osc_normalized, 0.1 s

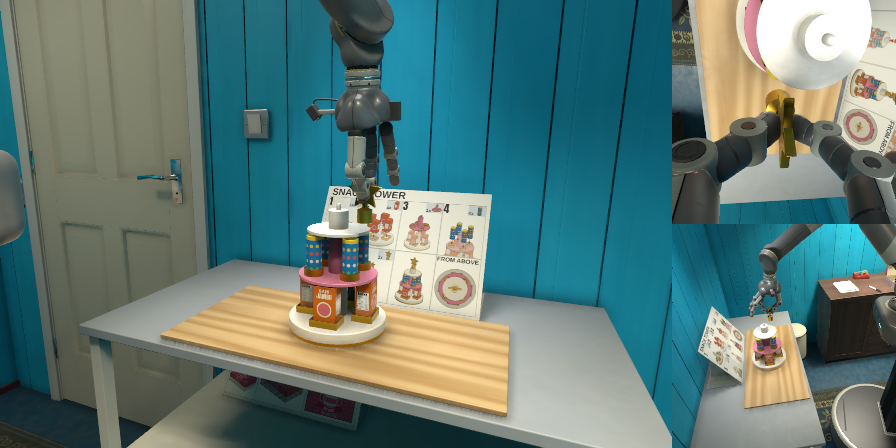R 681 -75 304, 12 3 -99, 94 30 13, 1, tips 0 -13 175, 30 95 176, 0 11 178, -30 102 174. Camera 38 -522 393, 77 61 -19, 62 -78 1

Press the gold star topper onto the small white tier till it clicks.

[0.022, 0.104, 0.080, 0.000, 0.000, 0.000, 1.00, 0.000, 0.000, 0.000, 0.000, 0.000, 0.000, 0.000, 0.000, 0.000, 0.000, -0.010, 0.005]
